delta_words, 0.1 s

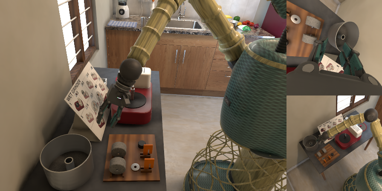R -124 546 623, -41 88 -25, -89 -44 -9, 47. Base. Camera 803, 3 56 83, 100 -5 0

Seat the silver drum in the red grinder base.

R left 41 down 34 near 21 tipaway 8 cw 2 tipright 3
